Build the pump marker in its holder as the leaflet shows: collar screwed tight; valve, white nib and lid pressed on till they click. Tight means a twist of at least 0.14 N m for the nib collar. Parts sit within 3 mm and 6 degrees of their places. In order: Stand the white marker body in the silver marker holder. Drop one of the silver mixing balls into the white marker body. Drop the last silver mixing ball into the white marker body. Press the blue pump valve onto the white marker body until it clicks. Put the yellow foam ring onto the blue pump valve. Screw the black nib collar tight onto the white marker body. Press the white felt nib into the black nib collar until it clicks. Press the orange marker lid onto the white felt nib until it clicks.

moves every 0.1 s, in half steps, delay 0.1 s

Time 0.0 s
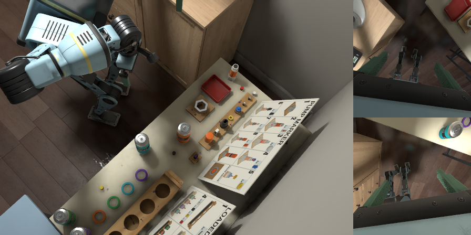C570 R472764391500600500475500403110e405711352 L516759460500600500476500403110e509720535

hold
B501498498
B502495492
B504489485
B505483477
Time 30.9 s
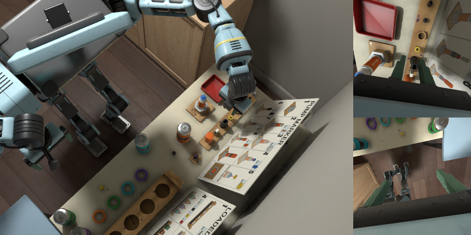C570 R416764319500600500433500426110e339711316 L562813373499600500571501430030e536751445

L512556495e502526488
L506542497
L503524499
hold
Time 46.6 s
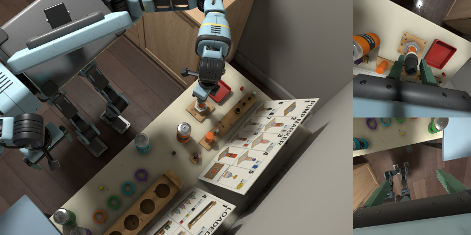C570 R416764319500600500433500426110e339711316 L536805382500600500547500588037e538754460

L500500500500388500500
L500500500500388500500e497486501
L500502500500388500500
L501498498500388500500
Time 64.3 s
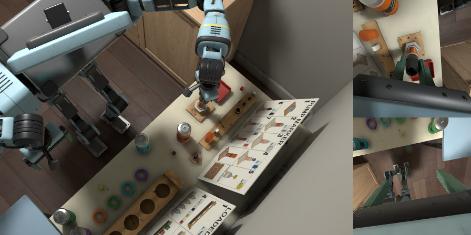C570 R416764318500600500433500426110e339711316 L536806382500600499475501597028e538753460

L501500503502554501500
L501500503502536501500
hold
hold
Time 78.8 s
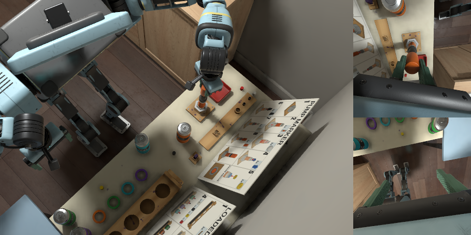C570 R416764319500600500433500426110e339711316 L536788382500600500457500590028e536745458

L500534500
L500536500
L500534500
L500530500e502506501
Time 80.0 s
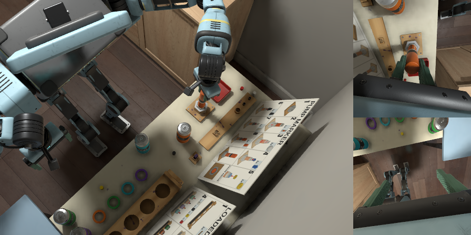C570 R416764319500600500433500426110e339710316 L535798382500600500457500590030e537750459

hold
hold
hold
hold
L500480500500500500540
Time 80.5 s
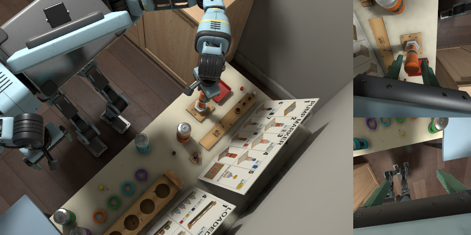C570 R416764319500600500433500426110e339710316 L535798382500600500457500590042e537750459

L500462500500500500540
L498450499500500500540
L496452500500500500540
L489456503500500500538
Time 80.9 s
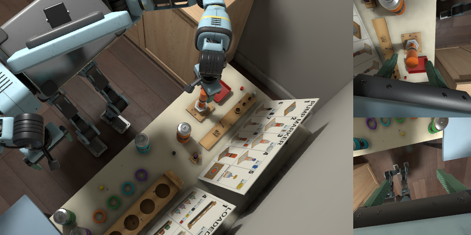C570 R416764319500600500433500426110e339710316 L535792382500600500457500590072e537747459

L481464505e493476501
L468470508
L460472510
L460476510
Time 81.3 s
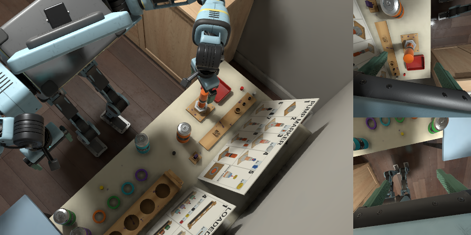C570 R416764319500600500433500426110e339711316 L531783383500600500457500590110e536743459

L468482508
L482490504
hold
hold
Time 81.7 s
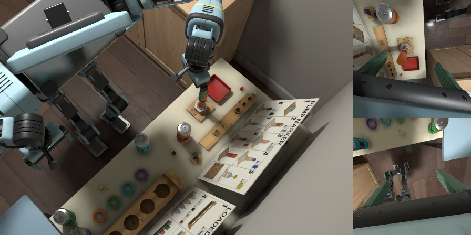C570 R416764319500600500433500426110e339711316 L524779384500600500457501590110e535741459

hold
hold
hold
hold
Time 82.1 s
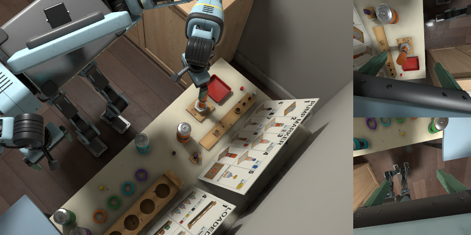C570 R416764319500600500433500426110e339711316 L524779384500600500457500590110e535741459

hold
hold
hold
hold
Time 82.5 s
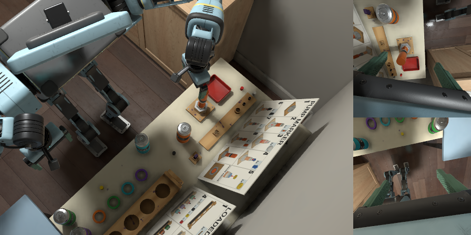C570 R416764319500600500433500426110e339711316 L525779384500600500457500590110e535741459

done
